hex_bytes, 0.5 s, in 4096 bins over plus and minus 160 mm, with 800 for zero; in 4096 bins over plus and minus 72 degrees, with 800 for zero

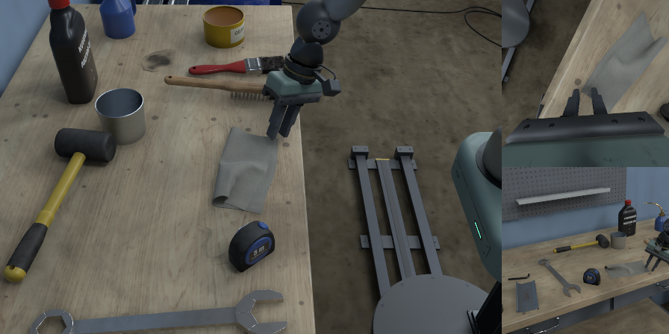R 53 675 774, -28 94 -19, -77 -34 -54, 22. Camera 1600, 0 71 71, 100 0 0

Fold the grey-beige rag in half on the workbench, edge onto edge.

8F79E56DF84B79FA57CD5
